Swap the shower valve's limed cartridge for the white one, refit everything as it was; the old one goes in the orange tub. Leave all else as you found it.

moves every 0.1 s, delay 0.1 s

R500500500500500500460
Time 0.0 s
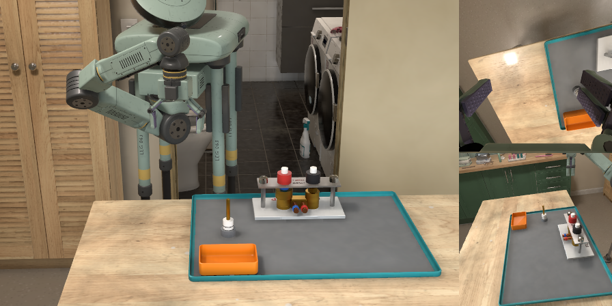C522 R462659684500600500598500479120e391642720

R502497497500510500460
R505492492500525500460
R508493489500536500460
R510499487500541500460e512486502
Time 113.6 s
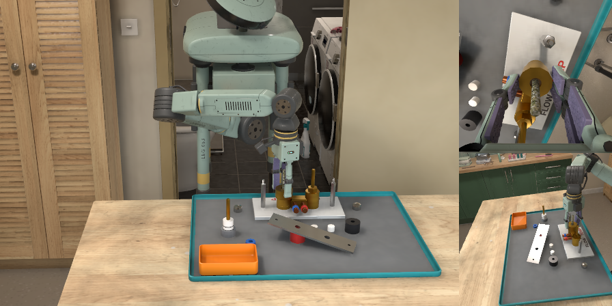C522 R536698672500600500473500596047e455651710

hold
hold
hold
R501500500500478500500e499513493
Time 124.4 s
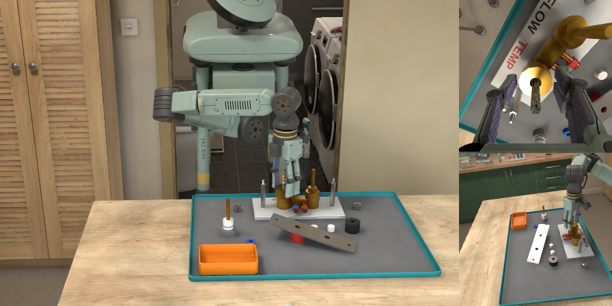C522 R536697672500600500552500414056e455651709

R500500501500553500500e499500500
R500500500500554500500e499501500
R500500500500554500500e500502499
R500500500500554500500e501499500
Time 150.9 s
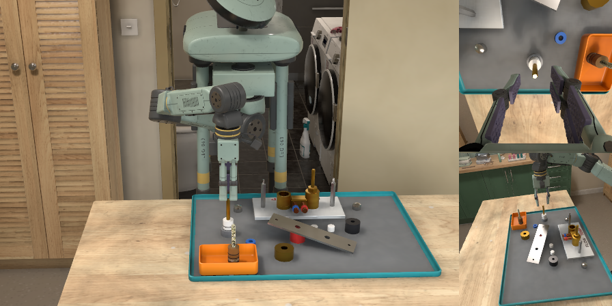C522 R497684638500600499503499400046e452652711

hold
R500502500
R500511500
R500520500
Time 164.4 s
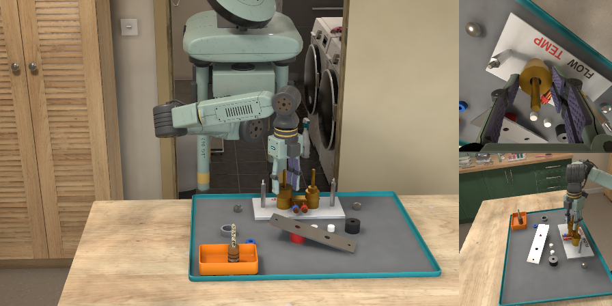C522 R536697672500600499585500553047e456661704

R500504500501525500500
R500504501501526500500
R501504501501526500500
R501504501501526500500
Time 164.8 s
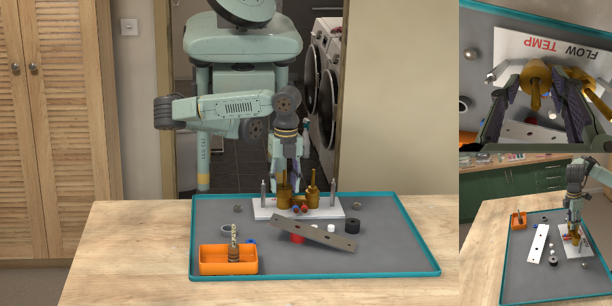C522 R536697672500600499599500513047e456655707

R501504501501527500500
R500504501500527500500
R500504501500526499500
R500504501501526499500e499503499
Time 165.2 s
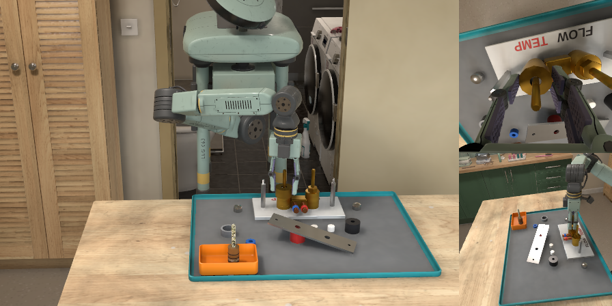C522 R536697672500600499597500477047e456651709

R500504501501526499500e499505498
R501504501500525500500e499498502
R501504501500516500500e499496503
hold
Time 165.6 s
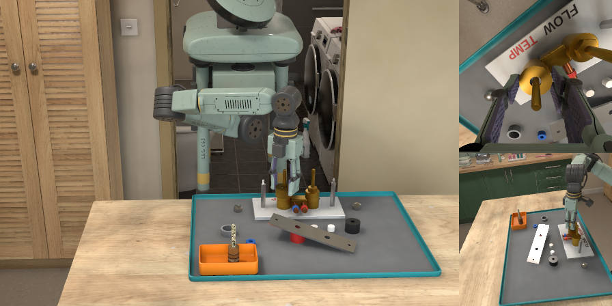C522 R536697672500600499583500444047e456650710

hold
hold
R501504500500511499500e498510496
R500504500500522499500e498509496
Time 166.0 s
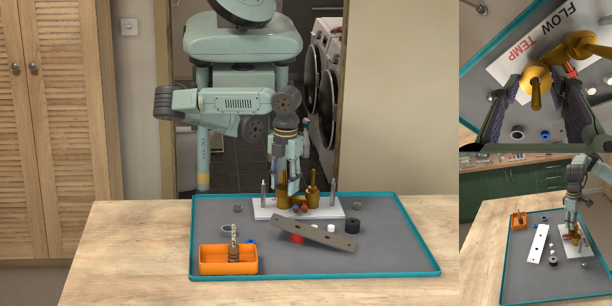C522 R536697672500600499581500441047e456649710

R501504500500526499500e499500501
R501504500500527499500e500502499
R502504500500527499500e500506497
R502504501500527499500e500501500
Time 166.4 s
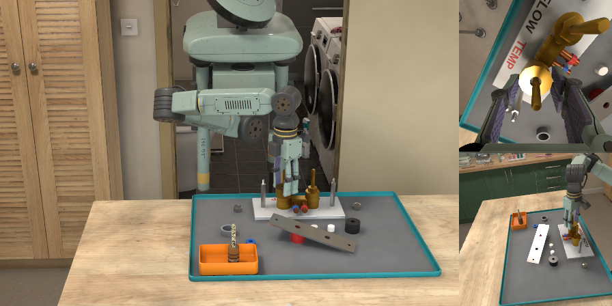C522 R536697672500600500548500412047e455651709

R502504501500526499500e500495504
R501504502500526500500e499500501
R501504502500527500500e498506498
R501504501500527499500e499501500
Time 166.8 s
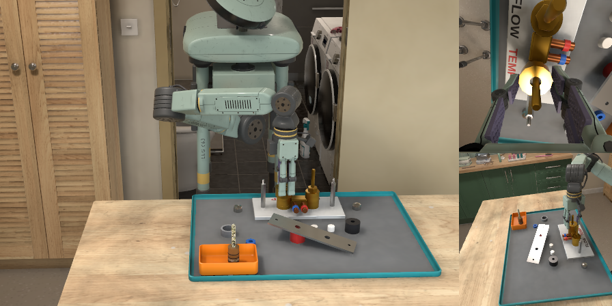C522 R536697672500600500515500401047e455650710

R501504501500526499500e499499501
R501504500500524500500e499506497
R501504500500515500500e499509496
R501504500500506500500
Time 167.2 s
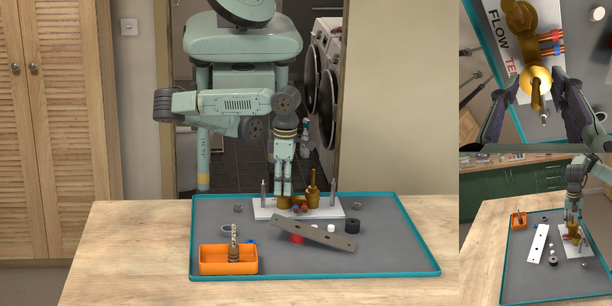C522 R536697672500600500477500403047e455652709

hold
hold
R501504499500512500500
R501504499500523500500
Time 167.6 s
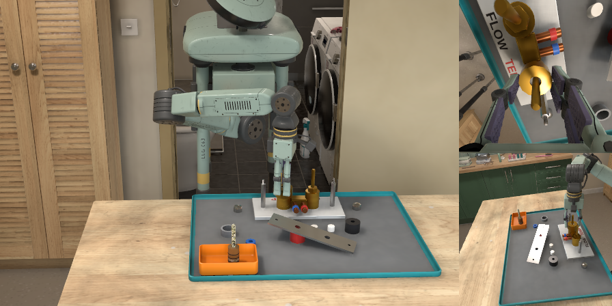C522 R536697672500600500470500405047e455651709

R501504499500526500500e500503498
R502504499500527500500e500507495
R503503499500527500500
R503503500500527500500e501500499
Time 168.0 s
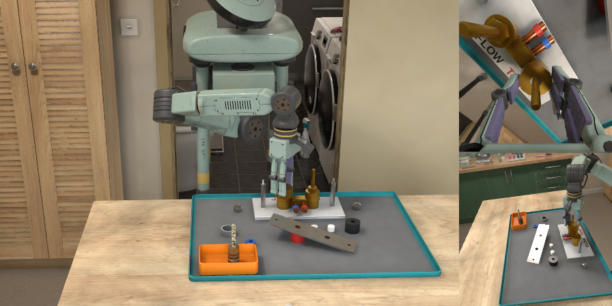C522 R536697672500600500439500421047e455652709

R502503501500527500500e500506497
R502503501500526500500
R501503501500526500500
R500503501500526500500e498500501
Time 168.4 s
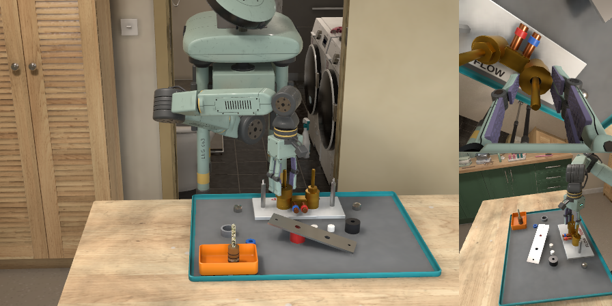C522 R536697672500600500411500454047e455650710

R500503500500527500500e498507497
R501503500500524500500
R501503500500515500500
hold
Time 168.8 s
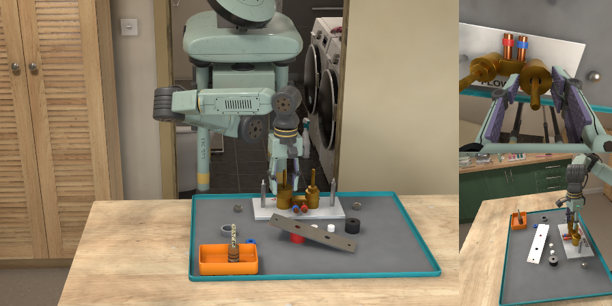C522 R536697672500600499401500484047e455650710

hold
R501503500501520500500e499506497
R501503500501539500500e500502499
R501502500500546500500e500503498
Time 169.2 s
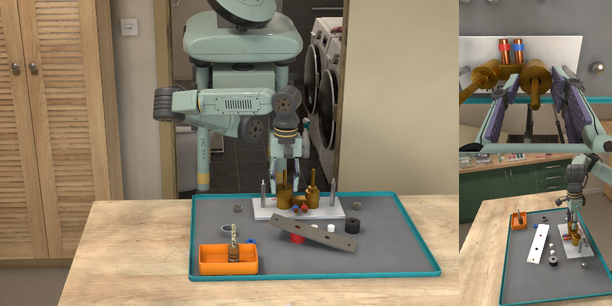C522 R536697672500600500400500507047e455651710

R500502500500546499500e499501500
R500502500500546499500e500502499
R500502500500545499500e500500500
R500502500500538499500e500499501
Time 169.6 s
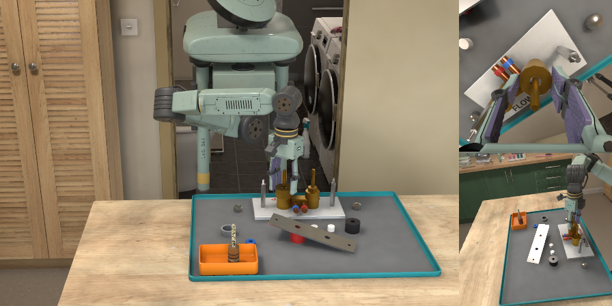C522 R536697672500600500427500569047e456651709

R500502500500530499510e499506498
R500502500500516499509
hold
R500499500500501500500
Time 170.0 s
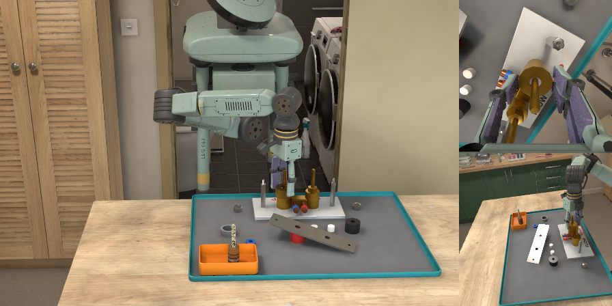C522 R536698672500600500456500590055e455652709

R500499500500497500500
R500500500500479500500e500513493
R500500500500459500500
R500500500500450500500
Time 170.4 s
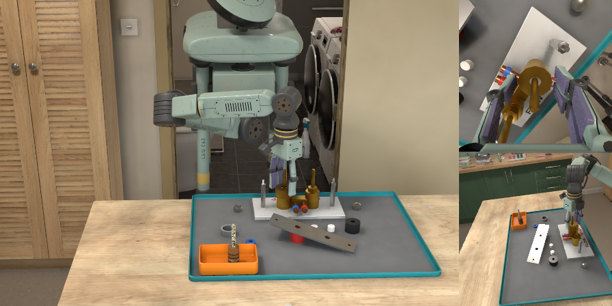C522 R536697672500600500437500578056e455654708

R500500500500449500500e500511494
R500500500500450500500e500504498
R500500500500449500500e500496502
R500500500500449500500
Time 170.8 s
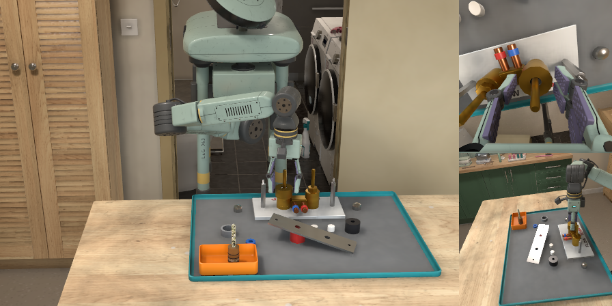C522 R536697672500600500400500501056e455659705

R500500500499450500500e500498501
R500501500500449500500e500500500
R499500501500448500500e500497501
R500500500500449500500e500502499
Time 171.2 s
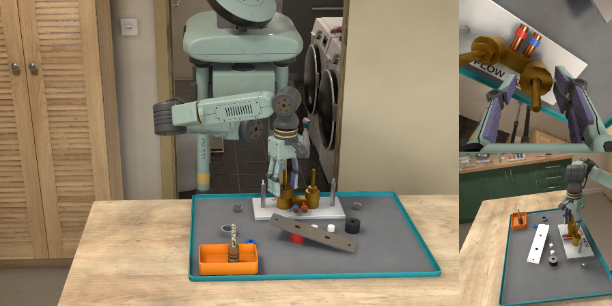C522 R536697672500600500421500438056e455659705

R500499500500449500500e500498501
R500500500500449500500e500502499
R500500500500450500500e499499501
R500500499500449500500e500502499
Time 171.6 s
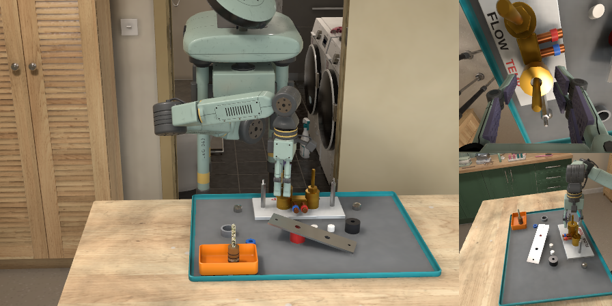C522 R536697672500600500497500400056e455659705

R500500499500449500500e500498501
R500500500500450500500
R500500500500449500500e499499501
R500500500500449500500e500500500
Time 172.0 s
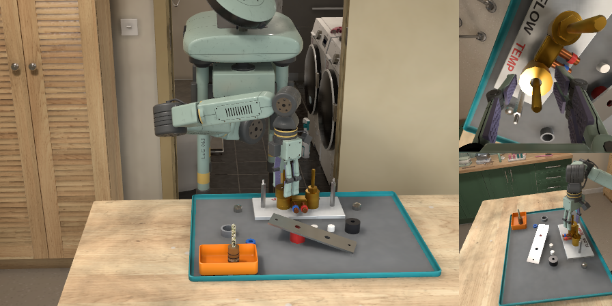C522 R536697672500600500568500427056e456659705

R500499500499450500500e500498501
R500500500500448500500e500502499
R500500500500449500500e500498501
R500500499500449500500e500502499
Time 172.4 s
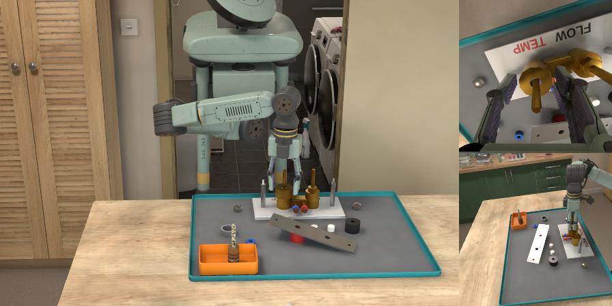C522 R536697672500600500600500495056e455659705

R500500500500452500460e500497501
R501500500500471500460e500493503
R500500500500490500460
R500500500500499500460
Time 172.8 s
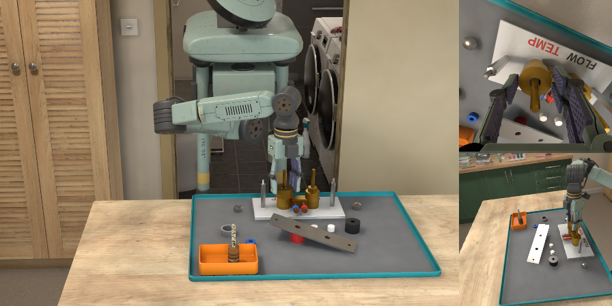C522 R536697672500600500592500539048e455658705

R500500500500500500490
R500500500500500500490
R500500500500500500490
hold
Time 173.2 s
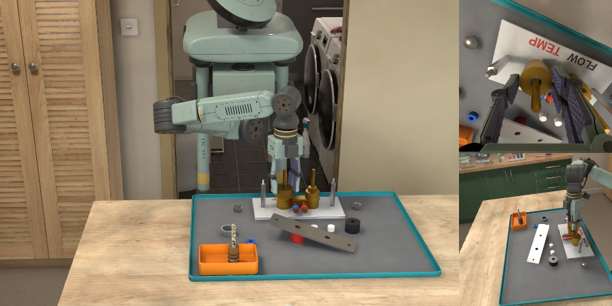C522 R536697672500600500592500540047e455658705

R501500500500504500500
R500500500500522500500
R500500500500541500500
R500500500500550500500
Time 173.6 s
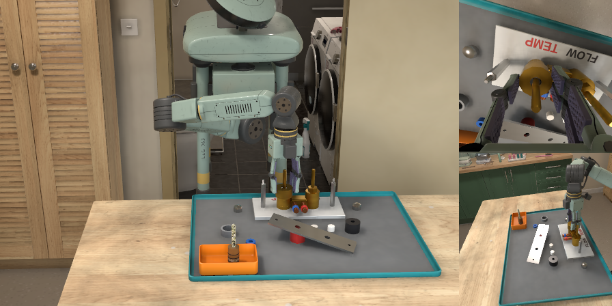C522 R536697672500600500600500508047e455655707

R500500500500550500500e500489506
R500500500500551500500e500492505
R500500500500550500500e500499501
R500500500500551500500e500500500
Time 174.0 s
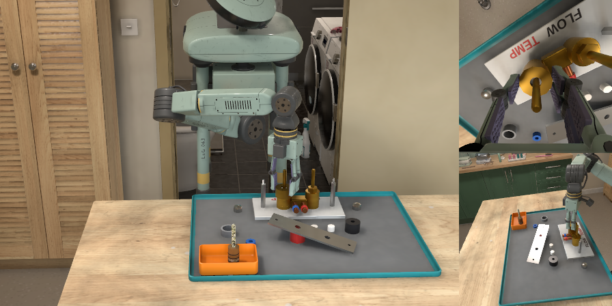C522 R536697672500600500578500437047e455651709

R500500500500552500500e500501499
R500500500500551500500e500498501
R500500500500551500500e500499501
R500500500500552500500e500502499
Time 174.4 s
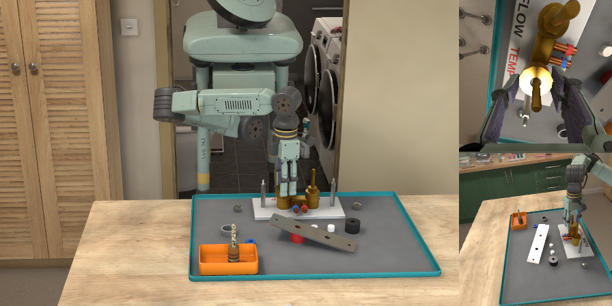C522 R536697672500600500521500402047e455651710

R500500500500551500500e499501500
R500500501500550500500e500503498
R500500501500551500500e500498501
R500500500500550500500e500499501
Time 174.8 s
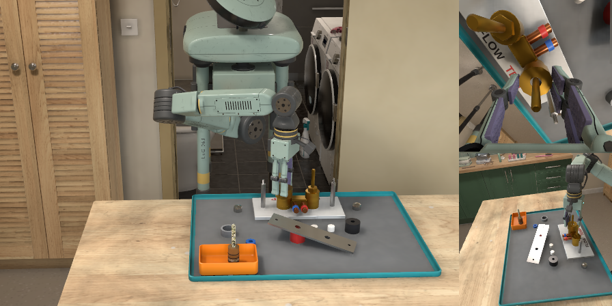C522 R536697672500600500438500422047e455651709

R500500500500552500500e500500500
R500500500500550500500e500501499
R501500501500551500500e500497502
R501500500500550500500e500499501
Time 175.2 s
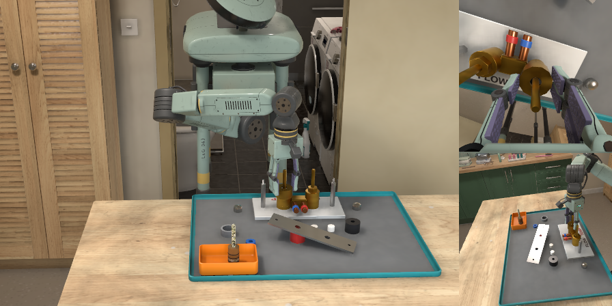C522 R536697672500600500402500478047e455651709

R500500500500552500500e500503498
R500500500500550500500e499500500
R500500500500551500500e500502499
R500500500500552500500e500498501
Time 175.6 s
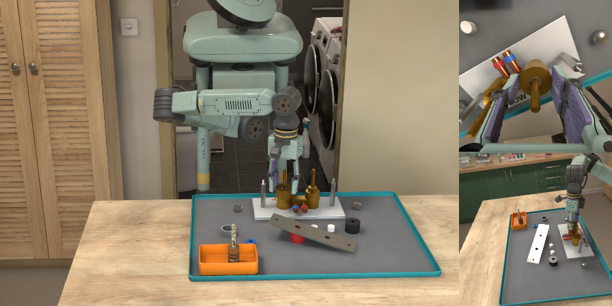C522 R536697672500600500415500553047e455651709

R501500500500547500500e500501499
R501500501500530500500e500505497
hold
hold
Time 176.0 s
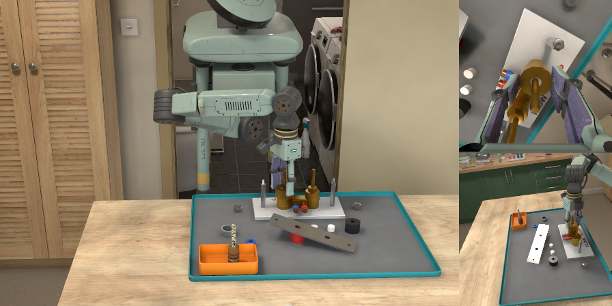C522 R536697672500600500456500590047e455652709

R500500500500500500500
R500500500500500500510
R501500501500500500509
hold
R500500500
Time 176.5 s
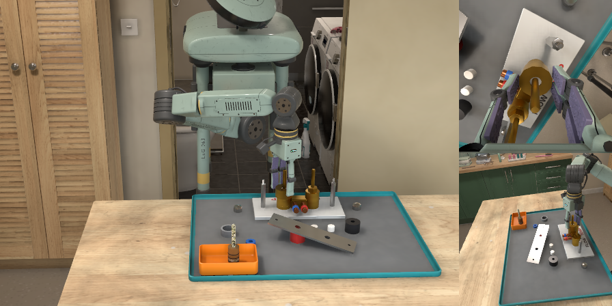C522 R537697672500600500456500590056e456652709

R500500499500496500500
R500500500500478500500
R500500500500459500500
R499501500500451500500
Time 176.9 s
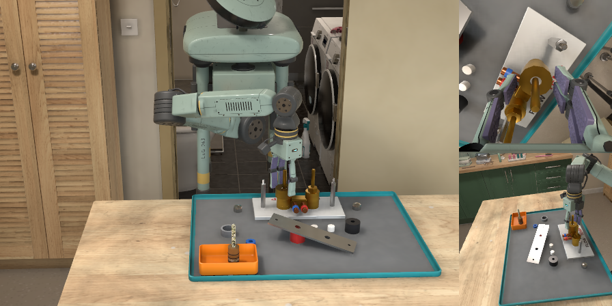C522 R537697672500600500444500583056e455654708

R500500500500450500500e500513494
R500500501500449500500e501507496
R500500500500450500500e500501499
R500500500500448500500e499501500
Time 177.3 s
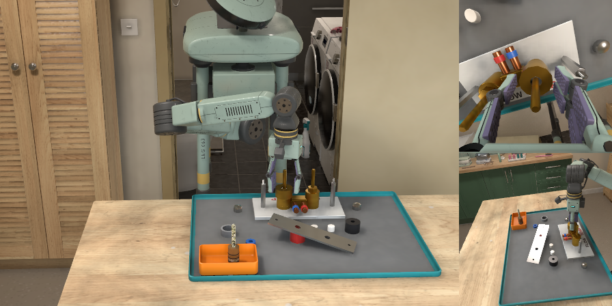C522 R536697672500600500401500512056e455659705

R500500500500448500500e500499501
R500500500500450500500e500500500
R500500500500450500500e499496502
R500500500500449500500e499501500
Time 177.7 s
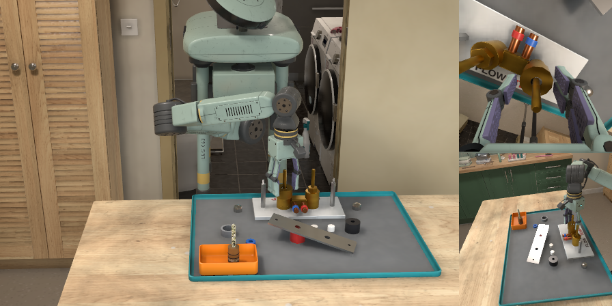C522 R536697672500600500421500438056e455659705

R499500500499449500500e500499501
R500500500500449500500e500502499
R500500500500450500500e500498501
R500500499500450500500e500501500
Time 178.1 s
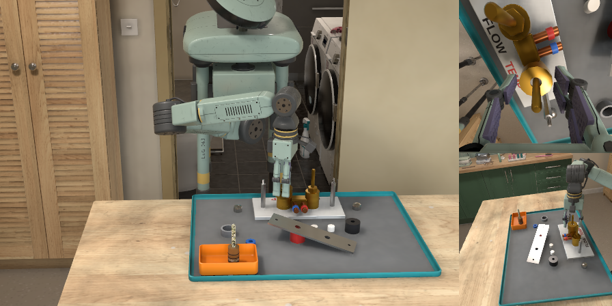C522 R536697672500600500487500401056e455659705

R499500500500449500500e500499501
R500500500500449500500e500502499
R500500500500449500500e499498501
R500500500500449500500e500502499
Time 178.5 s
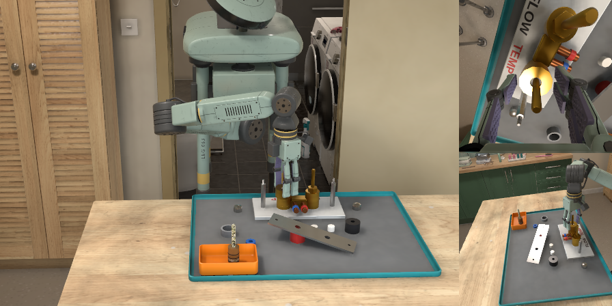C522 R536697672500600500561500420056e455659705

R500500500500450500500e500499500
R500500500500449500500e500502499
R500500500499449500500e500498501
R501500499500448500500e500502499
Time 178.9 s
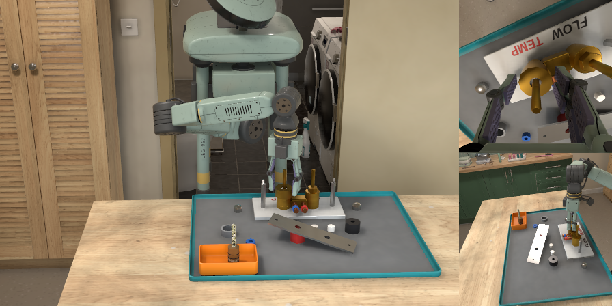C522 R536697672500600500599500485056e455659705

R500500499500452500500e501497501
R500500500500471500500e500493503
hold
R500500500500498500500
